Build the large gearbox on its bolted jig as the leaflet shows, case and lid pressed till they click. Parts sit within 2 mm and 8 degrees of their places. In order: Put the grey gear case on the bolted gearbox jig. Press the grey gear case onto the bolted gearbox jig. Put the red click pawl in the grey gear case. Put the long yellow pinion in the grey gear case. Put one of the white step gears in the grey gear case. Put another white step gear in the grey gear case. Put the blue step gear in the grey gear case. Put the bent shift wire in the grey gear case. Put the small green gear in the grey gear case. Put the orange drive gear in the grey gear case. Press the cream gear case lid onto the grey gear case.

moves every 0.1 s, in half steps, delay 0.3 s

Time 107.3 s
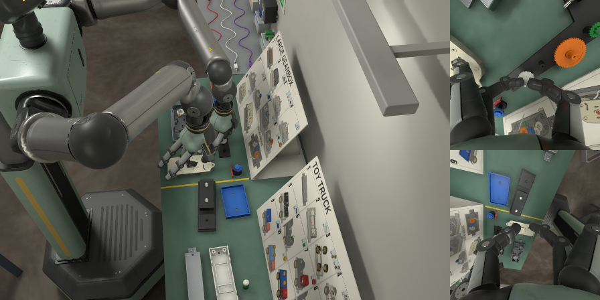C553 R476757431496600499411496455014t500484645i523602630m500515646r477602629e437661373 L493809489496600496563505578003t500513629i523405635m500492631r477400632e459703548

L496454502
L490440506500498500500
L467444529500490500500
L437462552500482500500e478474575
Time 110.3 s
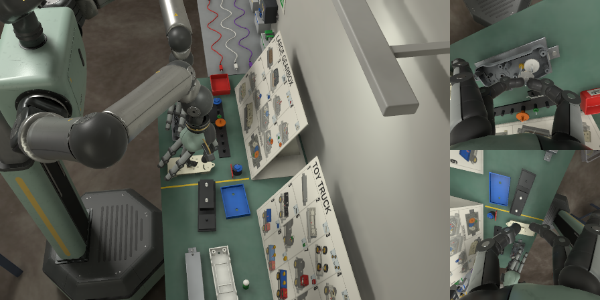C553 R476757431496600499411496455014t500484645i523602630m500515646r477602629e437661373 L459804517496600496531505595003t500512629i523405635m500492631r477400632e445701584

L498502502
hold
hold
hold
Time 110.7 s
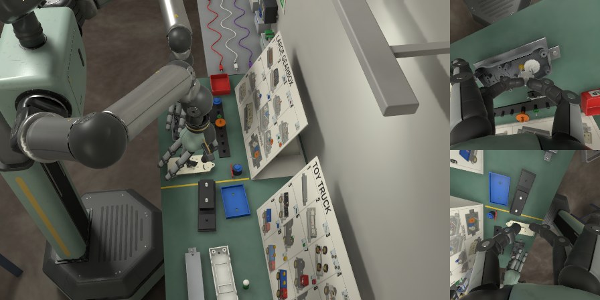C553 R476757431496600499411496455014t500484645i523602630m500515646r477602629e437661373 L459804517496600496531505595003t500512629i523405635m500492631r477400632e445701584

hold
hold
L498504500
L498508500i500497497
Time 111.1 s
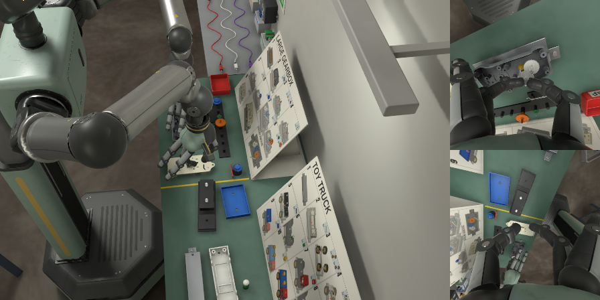C553 R476757431496600499411496455014t500484645i523602630m500515646r477602629e437661373 L459805517496600496531505595003t500512629i523405635m500492631r477400632e445701584

L498506500i500499499
Lt500501500i500499500m500499500
hold
Lt500502500m500498500
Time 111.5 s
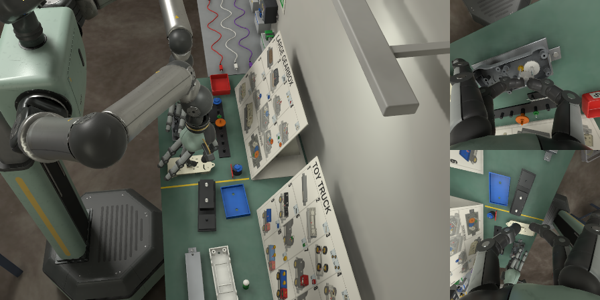C553 R476757431496600499411496455014t500484645i523602630m500515646r477602629e437661373 L459806517496600496531505595003t500512629i523406636m500492631r477400632e445702584

Lt500504500i500496497m500494500r500499499
Li500494495r500498498
Lt500502500i500494495
Lr500497497
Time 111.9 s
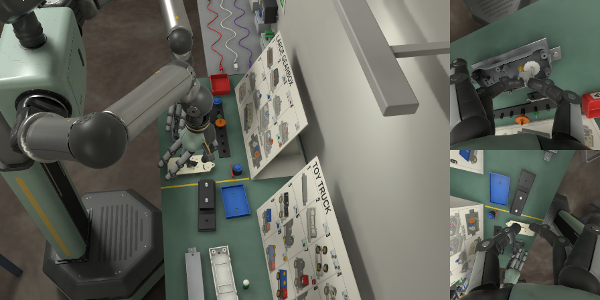C553 R476757431496600499411496455014t500484645i523602630m500515646r477602629e437661373 L459806517496600496531505595007t500514629i523404635m500490631r477400632e445702584

Li500497497
Lr500496496
Li500497497
hold
Li500497498
hold
Li500497497
Li500498498
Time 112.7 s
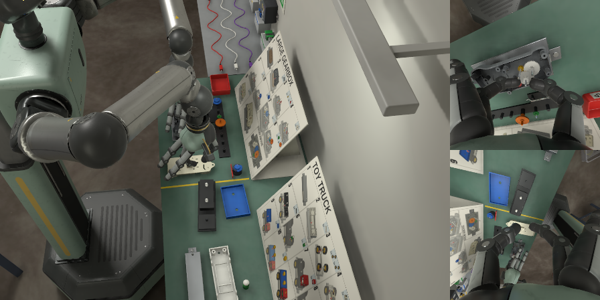C553 R476757431496600499411496455014t500484645i523602630m500515646r477602629e437661373 L459806517496600496531505595013t500516629i523400632m500486631r477400632e445702584

R498498500500498498500 L498496500i500499499
R498498502500494498500 L498486500
R496498506500486500500 L500474502502502500500t500502500m500498500
R496498510500472500500 L514460512500506500500t500505500m500495500
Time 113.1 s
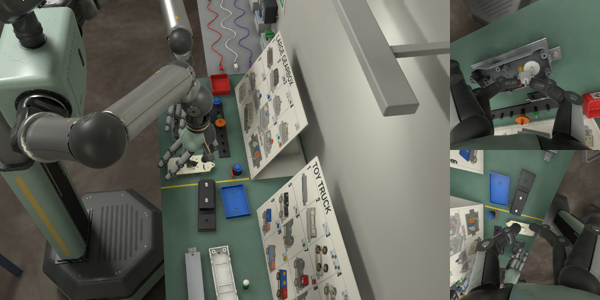C553 R476757431497600499411496455014t500484645i523602630m500515646r477602629e437661373 L459806517496600496531505595013t500516629i523397629m500486631r477400632e445702584

R496498514500460500500 L535456521498514500500
R495500520500450500500 L561470540498522498500t500503500m500497500
R495500522498444500500e507486528 L580488554500530498500e490484506
R497498520498446500500e507490524 L588498558500532498500e496488500
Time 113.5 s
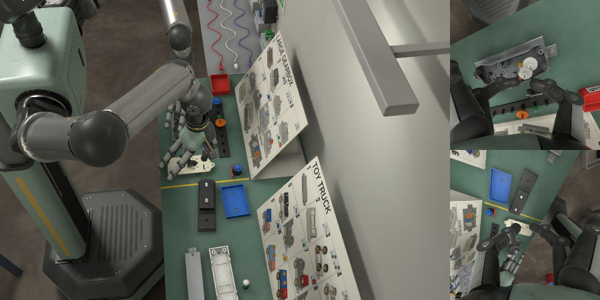C553 R476757432497600498419497442014t500484645i523602630m500515646r477602629e438660375 L462800519496600496534505594018t500518629i523397629m500483631r477400632e443697586

R497498518500454500500e514508510 L586502556498532498500e502496494
R496500510500468500500e514512502 L567520544498526498500
R498500504500480500500 L547536531500518498500
R498498502 L522540515500510498500
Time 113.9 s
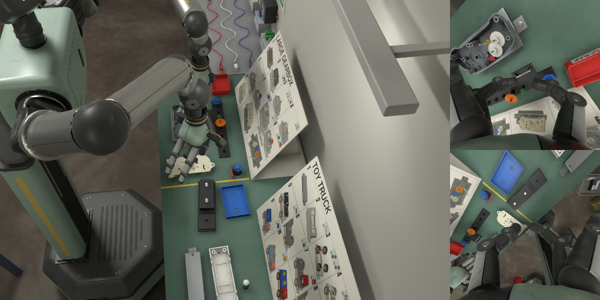C553 R475757437498600497448496415014t500484645i523602630m500515646r477602629e439659378 L479797530496600496554505584022t500520629i523397629m500481631r477400632e441695587

L506530504
R496498500 L498516500
L498504498
hold
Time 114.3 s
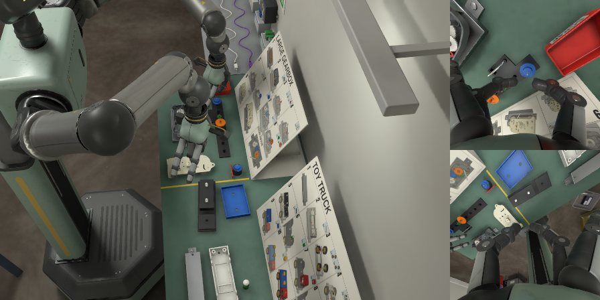C553 R476757438498600497459496409014t500484645i523602630m500515646r477602629e440660379 L488804536496600496563506577022t500520629i523397629m500481631r477400632e443699586

hold
hold
hold
hold
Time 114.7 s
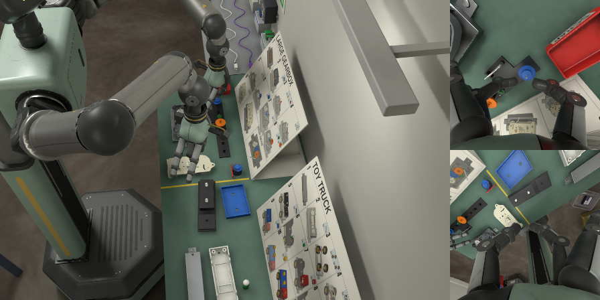C553 R475757438498600497459496409014t500484645i523602630m500515646r477602629e440660379 L488806535497600496563506577022t500520629i523397629m500481631r477400632e443700585

L498508500
L498516500
L498520500
L498516500
L498508500
L498502500
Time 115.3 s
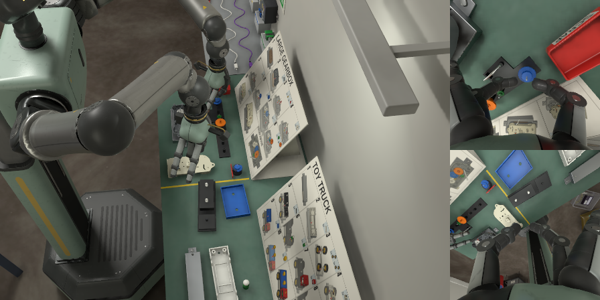C553 R475757438498600497459496409014t500484645i523602630m500515646r477602629e440660379 L488808535497600496563506577022t500520629i523397629m500481631r477400632e444701585

hold
Lt500497500m500502500r500497497
Lt500494500m500505500
Lm500505500
Lm500505500
